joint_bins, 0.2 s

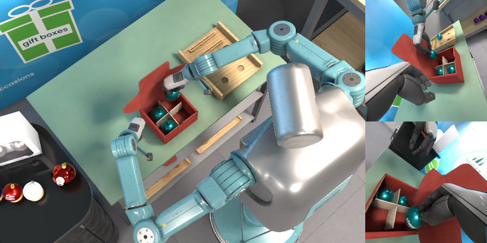R joints 83 5 -92 82 54 -47 21, 516 124 167, 17 1 -99, 45 89 8, 1, tips 15 37 124, 24 51 126, 7 54 125. L joints 9 60 3 117 79 -70 -27, 434 335 196, 9 1 -100, -66 75 -5, 18, tips 15 -31 125, 21 -63 125, 4 -64 125. Torso joints 294. Base. Camera -113 542 1736, 30 -22 -93, -60 -80 0

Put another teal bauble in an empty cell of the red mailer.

128 126 128 125 129 128 126 0 128 127 128 128 128 128 128 128 128 128 128 128 128 128 128 128 48 128 128 128 128 128 128 128 128 128 128 128 128 128
